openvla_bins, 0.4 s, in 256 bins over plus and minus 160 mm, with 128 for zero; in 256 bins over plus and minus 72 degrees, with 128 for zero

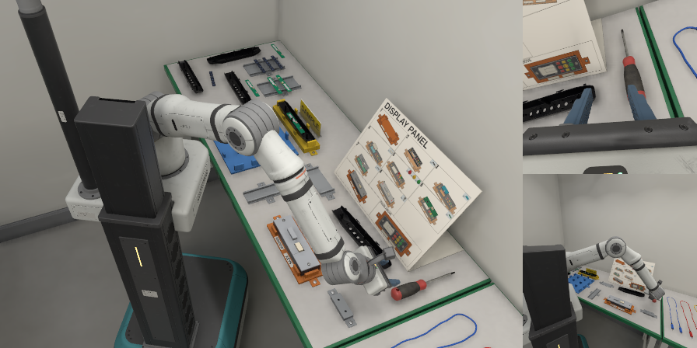R 328 253 1238, 67 19 71, 34 78 -53, 50. Base. Camera 1127, 0 -71 -70

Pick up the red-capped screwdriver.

147 147 122 121 141 111 116 128 128 128
